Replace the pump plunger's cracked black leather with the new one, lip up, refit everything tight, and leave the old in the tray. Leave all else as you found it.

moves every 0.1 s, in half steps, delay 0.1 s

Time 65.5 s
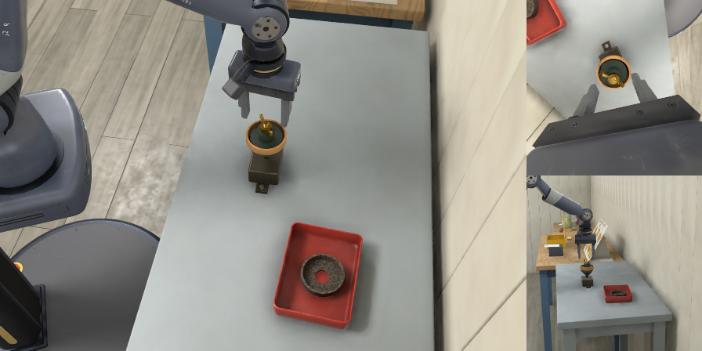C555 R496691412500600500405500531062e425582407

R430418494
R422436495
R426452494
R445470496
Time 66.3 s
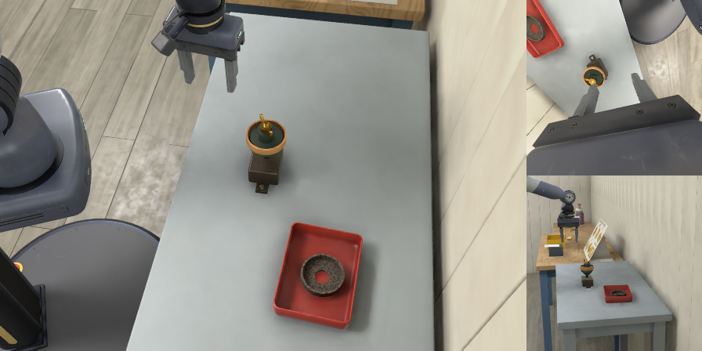C555 R473667410500600500405500531062e397572405

hold
hold
hold
R502500498
hold
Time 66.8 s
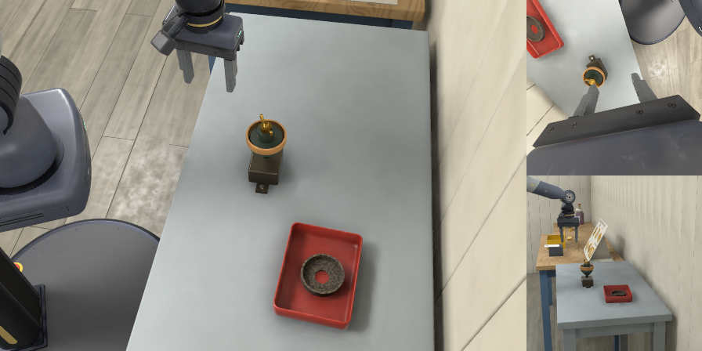C555 R473667410500600500405500531062e397572405

hold
hold
hold
hold
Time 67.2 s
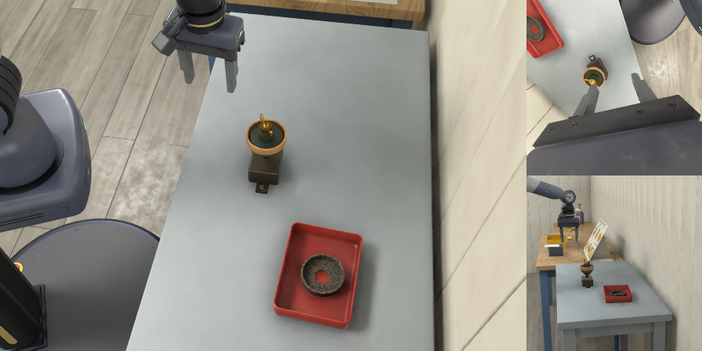C555 R474667410500600500405500531062e397572405

hold
hold
hold
hold
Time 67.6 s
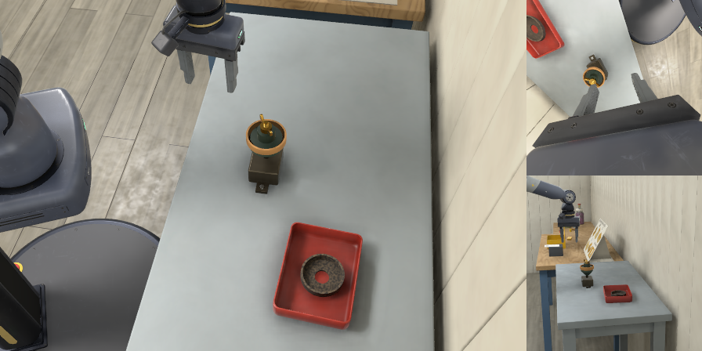C555 R474667410500600500405500531062e397572405

done
